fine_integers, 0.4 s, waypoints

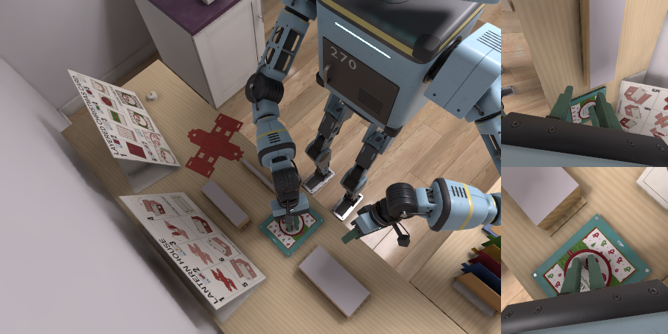R 478 131 837, 21 37 -90, 87 -50 0, 13. L 395 288 923, 50 -16 -85, 81 -26 53, 40. Camera 705 331 1974, -22 -36 -91, -73 68 -10
47818,13101,83671,-24843,-14378,-5580,1348,39488,28820,92274,21506,15655,4509,4000

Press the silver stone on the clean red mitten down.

47849,13045,83552,-24855,-14370,-5550,1359,39501,28825,92272,21510,15658,4496,4000
